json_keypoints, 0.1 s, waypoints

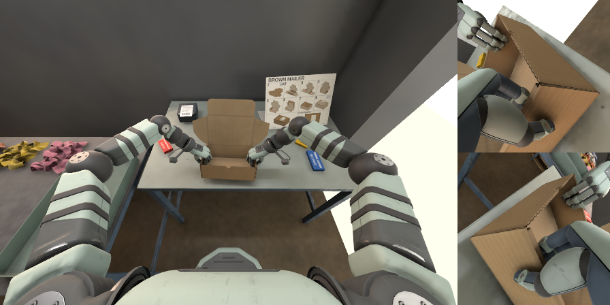R 524 -118 868, 0 0 -100, 0 100 0, 6, tips 12 29 104, 17 47 106, 3 47 105, -11 46 102. L 532 116 867, 1 0 -100, 1 100 0, 6, tips 12 -26 104, 18 -44 106, 4 -45 105, -11 -45 102. Base. Head 0 52. Camera 131 0 1465, 61 0 -79, 0 -100 0
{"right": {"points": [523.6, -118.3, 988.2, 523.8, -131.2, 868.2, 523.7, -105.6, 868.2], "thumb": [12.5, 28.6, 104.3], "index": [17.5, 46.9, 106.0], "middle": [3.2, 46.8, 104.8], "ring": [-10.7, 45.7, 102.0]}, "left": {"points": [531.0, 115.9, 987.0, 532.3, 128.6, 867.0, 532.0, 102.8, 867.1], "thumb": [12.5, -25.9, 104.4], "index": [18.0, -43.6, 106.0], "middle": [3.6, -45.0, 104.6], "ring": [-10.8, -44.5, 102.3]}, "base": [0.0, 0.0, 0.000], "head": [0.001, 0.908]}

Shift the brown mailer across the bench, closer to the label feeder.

{"right": {"points": [511.0, -118.1, 972.3, 510.0, -128.2, 852.3, 509.9, -108.2, 852.3], "thumb": [13.7, 37.1, 102.1], "index": [17.3, 38.9, 103.0], "middle": [3.4, 45.3, 104.3], "ring": [-10.7, 44.7, 101.9]}, "left": {"points": [519.5, 117.7, 968.8, 520.0, 127.7, 848.8, 519.9, 107.7, 848.8], "thumb": [13.5, -35.3, 101.8], "index": [16.8, -36.9, 103.0], "middle": [3.9, -43.9, 104.0], "ring": [-9.7, -42.4, 101.1]}, "base": [0.1, 0.2, 0.000], "head": [-0.008, 0.906]}
